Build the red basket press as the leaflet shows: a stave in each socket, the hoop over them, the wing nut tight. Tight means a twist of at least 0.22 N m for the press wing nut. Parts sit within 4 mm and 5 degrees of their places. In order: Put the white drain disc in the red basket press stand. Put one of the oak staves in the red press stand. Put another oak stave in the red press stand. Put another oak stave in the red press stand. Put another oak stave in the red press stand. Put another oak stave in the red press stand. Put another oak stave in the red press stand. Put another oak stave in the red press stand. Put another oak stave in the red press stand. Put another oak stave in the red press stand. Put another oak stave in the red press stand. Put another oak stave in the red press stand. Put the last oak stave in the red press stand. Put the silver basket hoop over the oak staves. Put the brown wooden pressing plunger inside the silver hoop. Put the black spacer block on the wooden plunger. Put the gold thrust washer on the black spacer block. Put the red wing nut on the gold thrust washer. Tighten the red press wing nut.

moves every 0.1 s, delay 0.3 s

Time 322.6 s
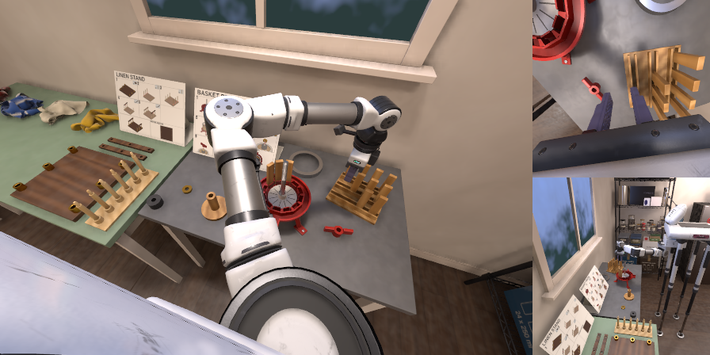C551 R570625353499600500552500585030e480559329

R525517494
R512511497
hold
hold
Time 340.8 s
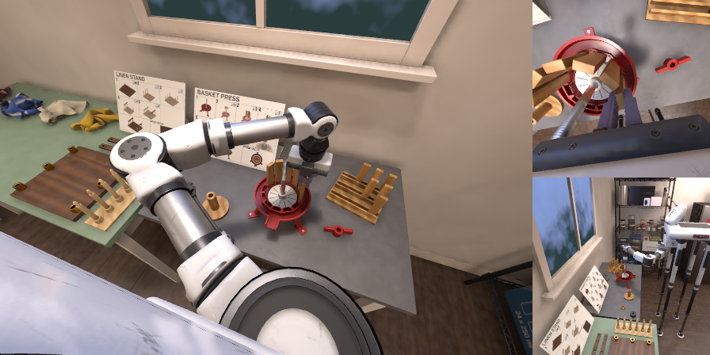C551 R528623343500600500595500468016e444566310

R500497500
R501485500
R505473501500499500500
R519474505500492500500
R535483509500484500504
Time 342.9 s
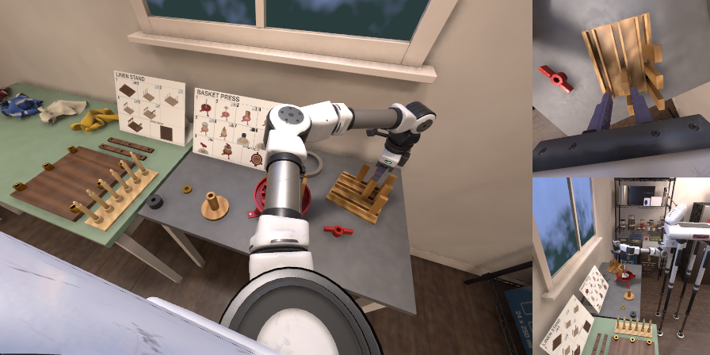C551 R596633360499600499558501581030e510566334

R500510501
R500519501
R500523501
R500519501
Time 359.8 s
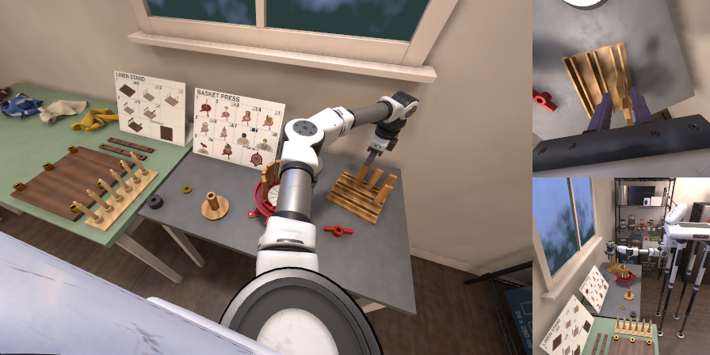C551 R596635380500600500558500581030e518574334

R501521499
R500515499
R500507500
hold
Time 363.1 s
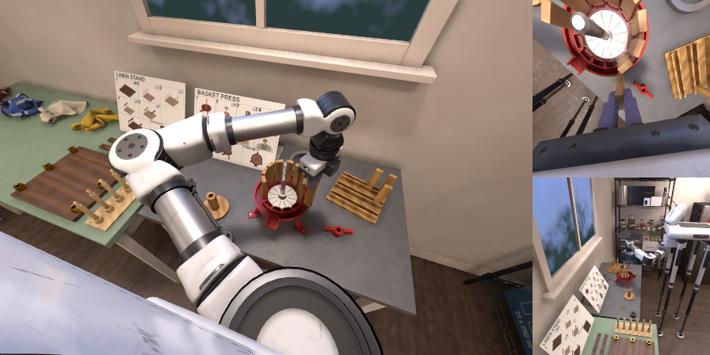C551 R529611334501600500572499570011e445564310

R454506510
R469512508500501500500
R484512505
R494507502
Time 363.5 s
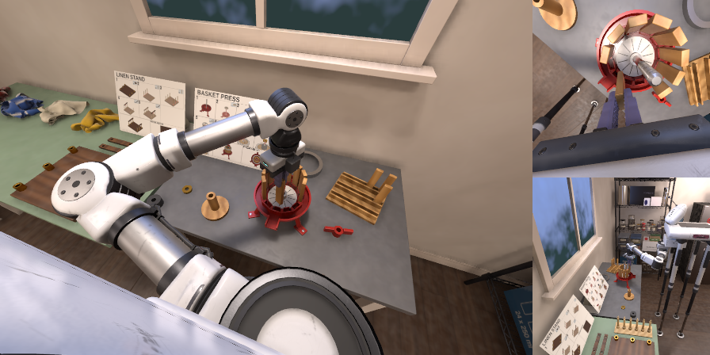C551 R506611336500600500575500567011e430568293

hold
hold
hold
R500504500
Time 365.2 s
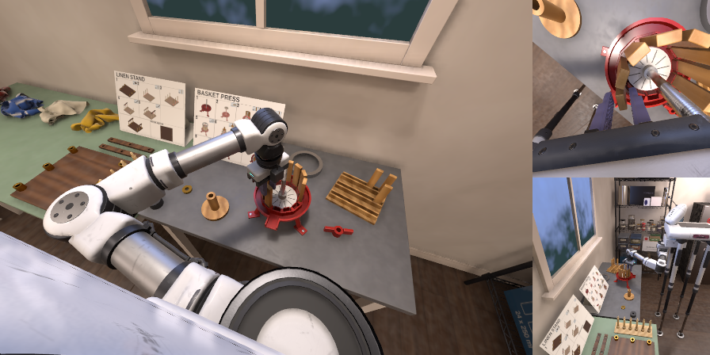C551 R500623337500600500575500566026e426575287

R519475494500499500500
R534481490500499500504
R548491493500498500500
R555498498500497500500
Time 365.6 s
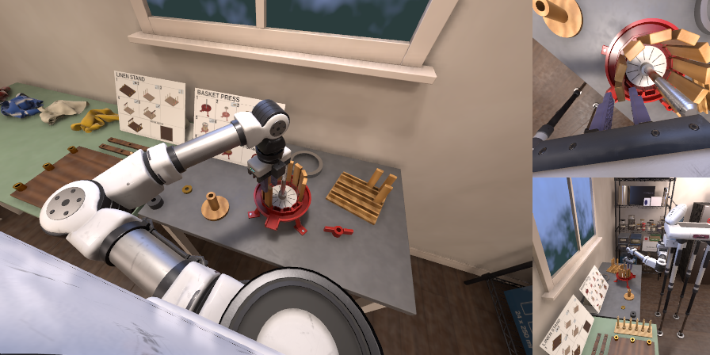C551 R501617337500600500575500566026e426572287

R559503503500496500500
R559505506500496500500
R558507508500496500500
R557509509500496500500
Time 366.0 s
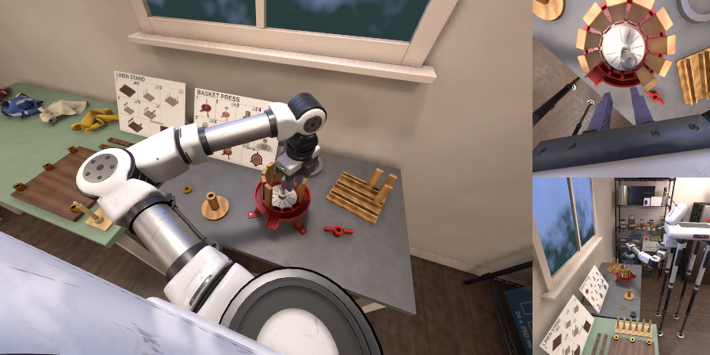C551 R521614335500600500573500569030e435567300

R557510510500496499500e550503533
R556510511500496499500e551505529
R556511513501496499500e552505525
R556512514501496500500
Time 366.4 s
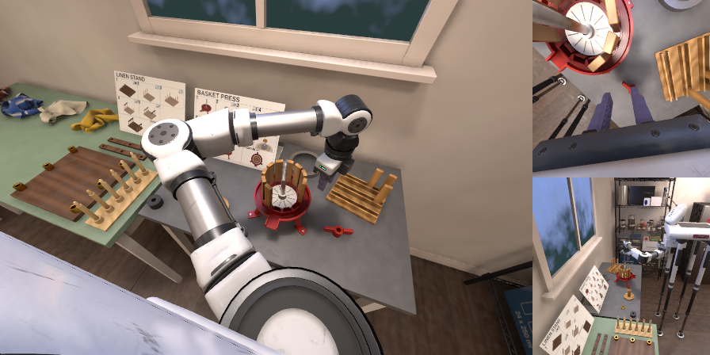C551 R545617338499600500568501573030e455564318

R556513513500496500500
R556514514500496499500
R555515514501496499500
R555516514501497499500
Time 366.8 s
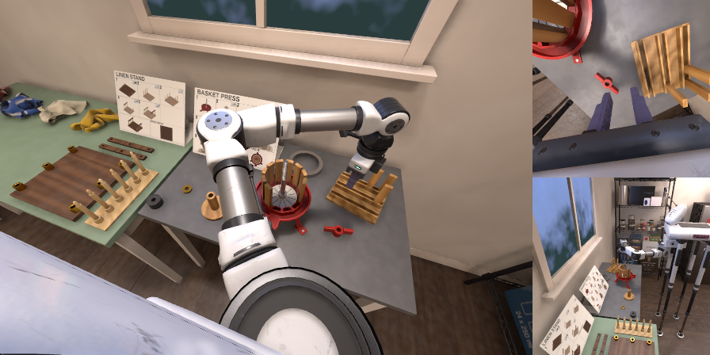C551 R571621344499600499564501577030e482566331

R554517514501497500500
R552519514501497500500
R542519512
R531518509
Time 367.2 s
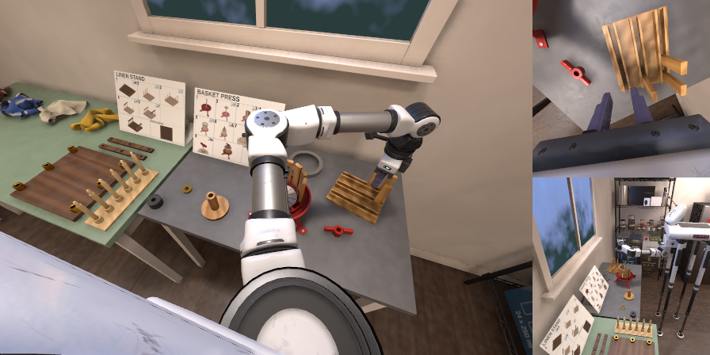C551 R591627349500600499560501580030e499568334

R516512506
hold
hold
hold
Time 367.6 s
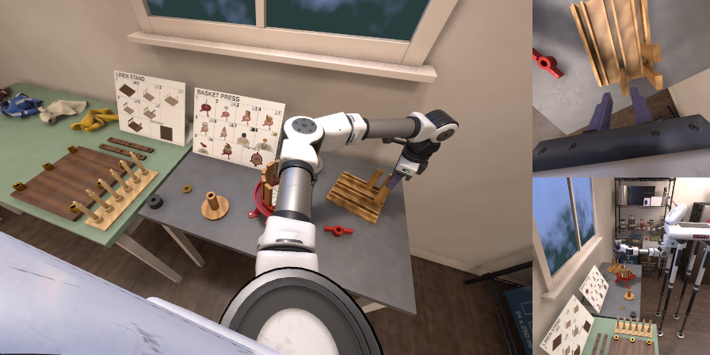C551 R607634353499600500558501581030e518572334

hold
hold
R500509500
R500519500
R500523501
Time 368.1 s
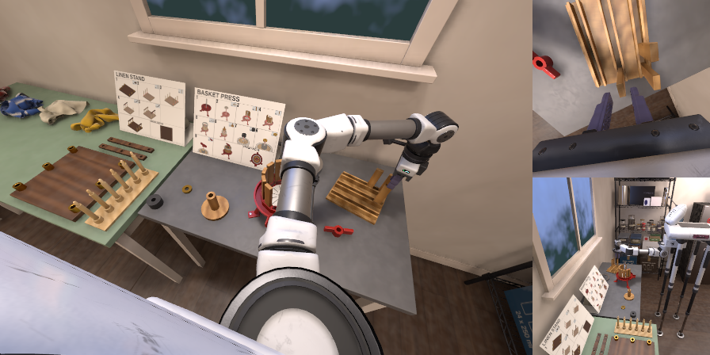C551 R607635354500600500558500581030e519573333

R500519501
R499511500
hold
hold
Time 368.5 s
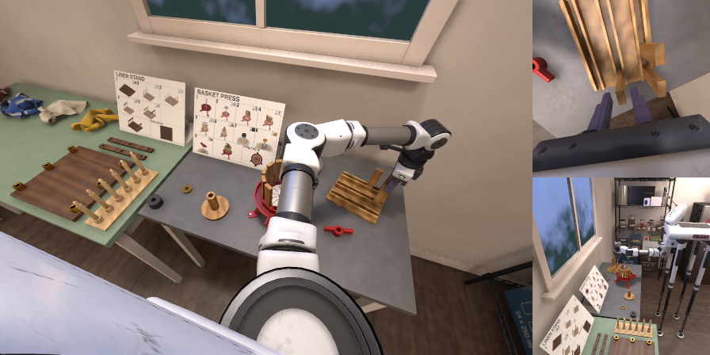C551 R607641354500600500558500581030e519576333

R500499500500500500470
hold
hold
hold
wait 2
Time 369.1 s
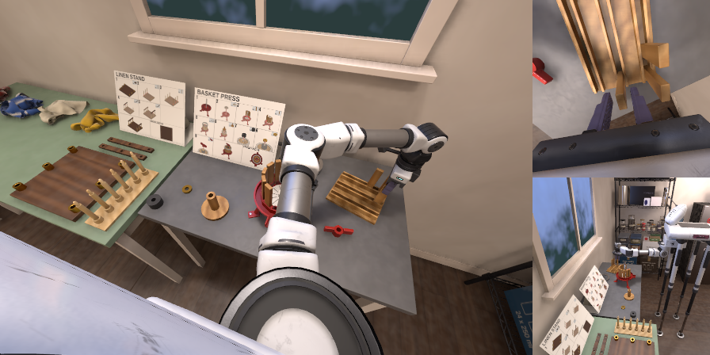C551 R607643354500600500558500581030e519577334

R500498500
R500487500
R498475500
R488471496
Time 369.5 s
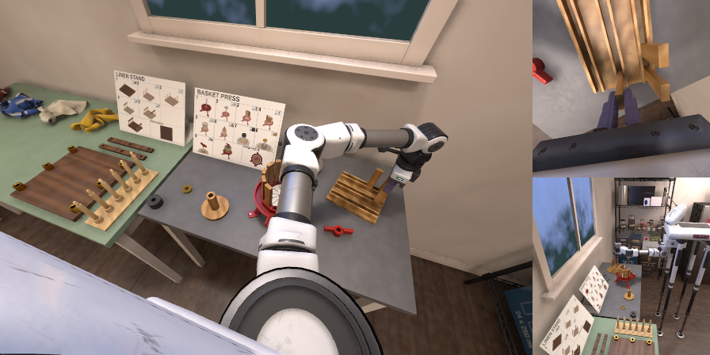C551 R607643354500600500558500581011e519577333

R474474492500499500500
R460477488499497500500
R451478485499495500500e449491501
R446480484499495500500
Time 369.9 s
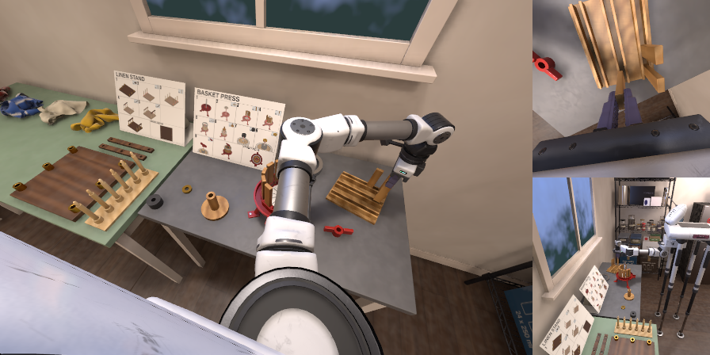C551 R604634353500600501558500581011e517573334

R445482484499495500500
R445483484499494501500
R444484484499494501500
R444485485499494501500
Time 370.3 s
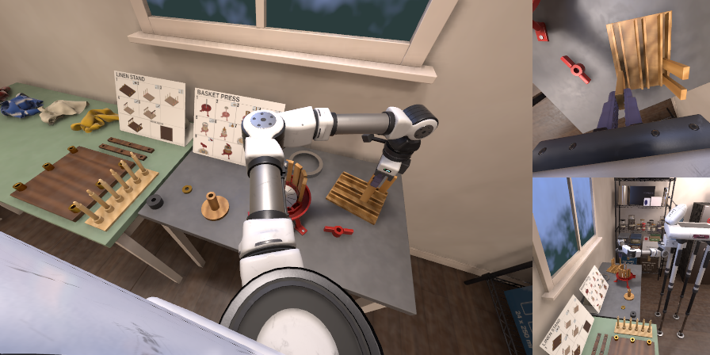C551 R584626347501600501553499585011e497569334

R443486485499494500500
R443486485500494500500
R443487486500495500500
R443487487499495501500
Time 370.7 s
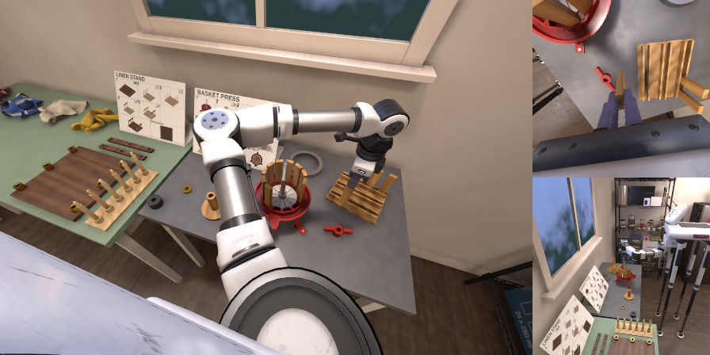C551 R562619340500600500546500589011e475565328

R442489488499494501500e451502464
R442490490499494501500
R442492492499495500500
R443495496500496500500
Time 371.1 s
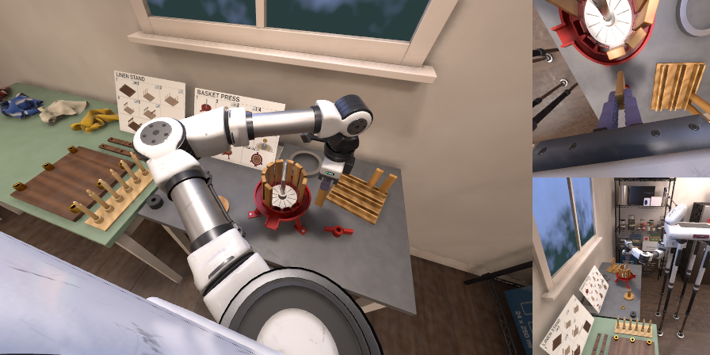C551 R538614335500600500539499592011e453562316

R447500499500497500500
R463508503
R480514505
R493511504
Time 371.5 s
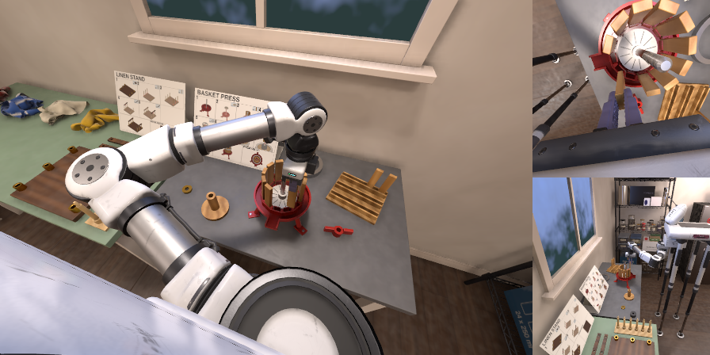C551 R515611332500600501533499594011e434565299

hold
R500500500
R500500500
R500501500
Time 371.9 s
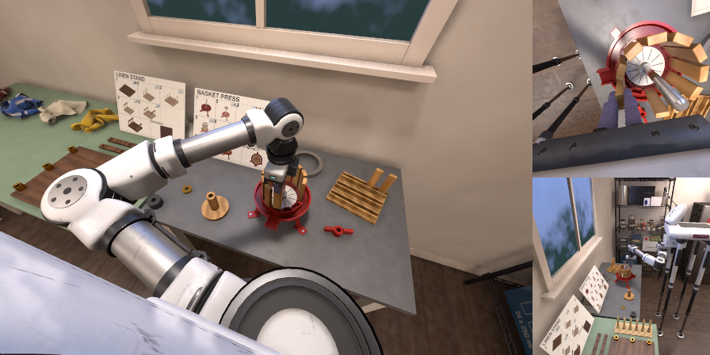C551 R507615333500600500532500595011e428568290

R500505500500499500500
R500509500
R500512500
R500512500
R500513500
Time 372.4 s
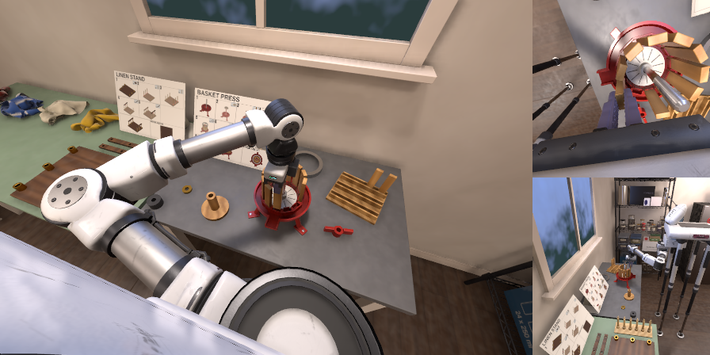C551 R507616333500600500532500595011e428568290

R500514500500500500515
R500510500
hold
hold
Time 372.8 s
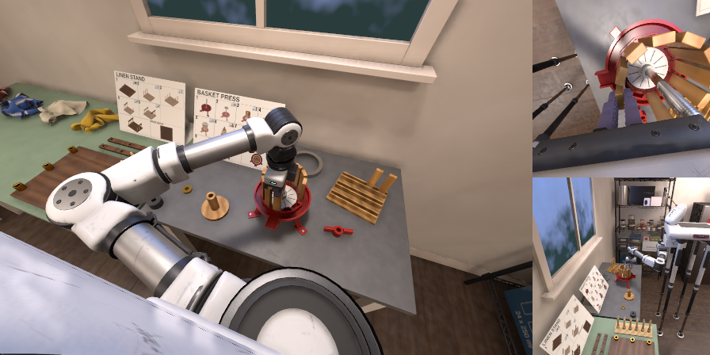C551 R507621333500600500531500595011e428571290

hold
hold
R500497500
R501486500
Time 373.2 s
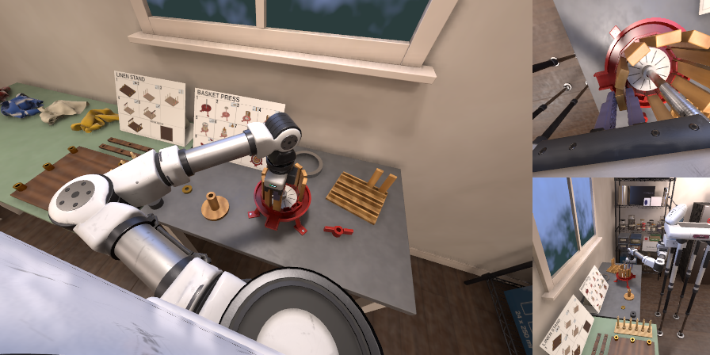C551 R507623333500600500531500595024e428572290

R504475502
R517474507500501500500
R532482513500502500504
R544492518500503500500
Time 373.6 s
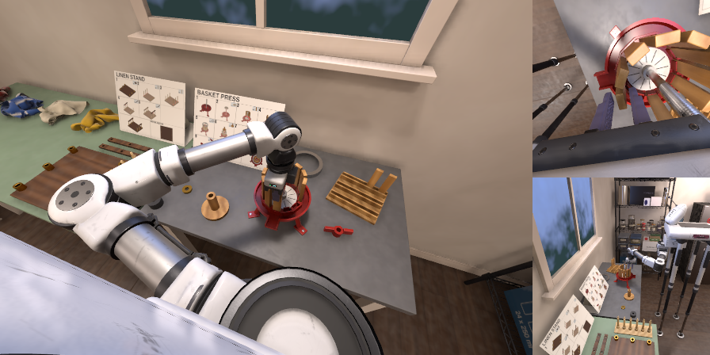C551 R507621333500600500531500595026e428571290

R550498521500504500500
R553503521500505500500
R553506521500505500500
R553507521501505500500
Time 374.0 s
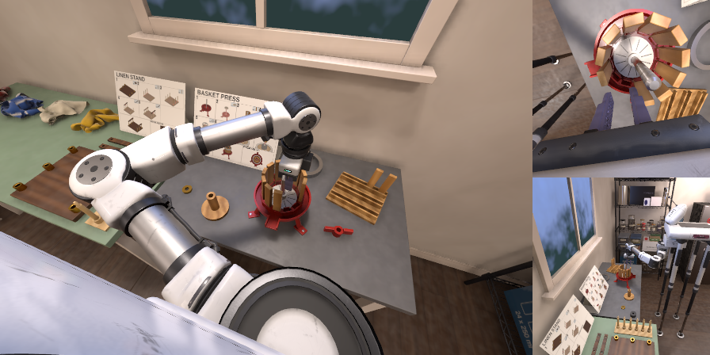C551 R521613339500600500534500594030e440565306

R553508521501505500500
R553509521501506500500
R553511521500506500500
R553512521500505499500
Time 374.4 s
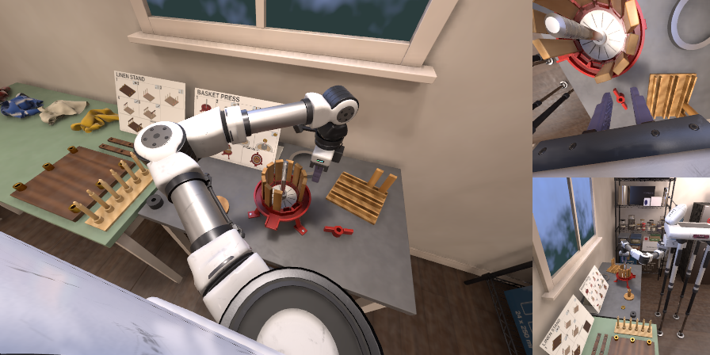C551 R540615346500600500540501592030e455564318

R552513521501505499500
R552513522501505499500
R552514521501505500500
R552515521501505500500
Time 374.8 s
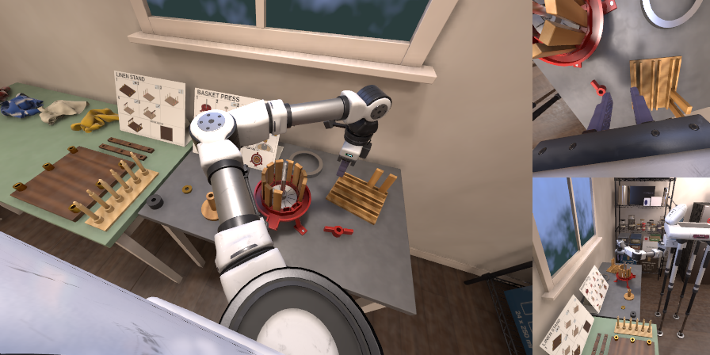C551 R564620356500600499548501588030e481566331

R551516521501505500500
R551517522501505499500
R549519521501505499500
R539520517
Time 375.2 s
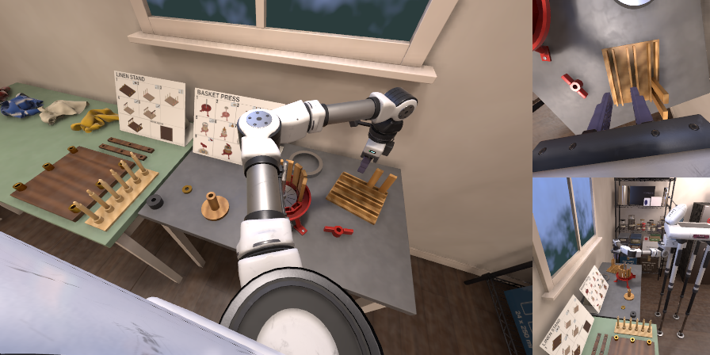C551 R583625364499600499553501585030e498569334

R528518512
R514511507
hold
hold
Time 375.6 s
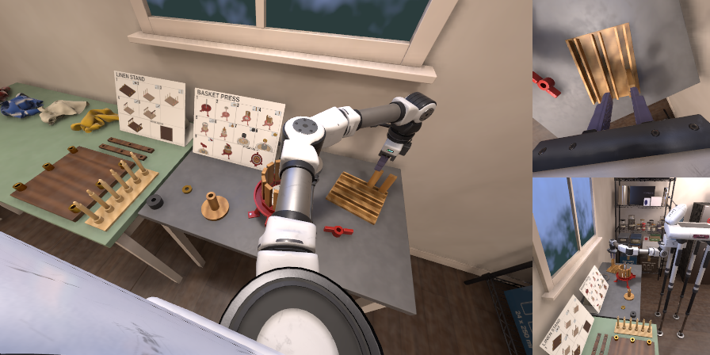C551 R602632371500600499558501581030e520573333

hold
R500510500
R500519500
R500523499
